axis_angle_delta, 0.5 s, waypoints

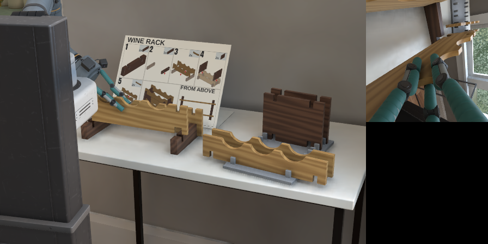R 510 -24 121, -15 -80 -58, 40 -59 70, 20. Base. Camera -1254 -669 786, 90 23 -36, 24 -97 -1

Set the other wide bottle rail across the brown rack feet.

position: 0.0 0.0 -1.2; rotation: -0.82 0.05 -0.57 0.2; gripper: 0.0
base: 0.0 0.0 0.0
